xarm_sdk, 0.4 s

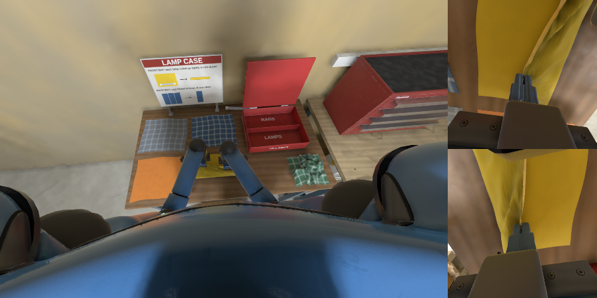R 392 -55 48, 0 0 -100, 100 0 0, 2. L 417 78 48, 0 0 -100, -100 0 0, 2. Base. Head -6 63. Camera 93 -6 859, 45 -5 -89, -10 -99 0
right.set_servo_cartesian([392.1, -55.1, 47.7, -179.8, -0.2, 89.9])
right.set_gripper_position(16)
left.set_servo_cartesian([417.0, 78.2, 48.0, 179.9, -0.2, -89.9])
left.set_gripper_position(15)
base.move(0.0, 0.0, 0.0)
head.move(-5.8, 62.9)

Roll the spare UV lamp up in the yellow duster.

right.set_servo_cartesian([393.0, -59.8, 37.9, -179.8, -0.2, 89.9])
right.set_gripper_position(0)
left.set_servo_cartesian([419.7, 74.0, 38.9, 179.9, -0.1, -90.0])
left.set_gripper_position(0)
base.move(0.1, 0.0, 0.0)
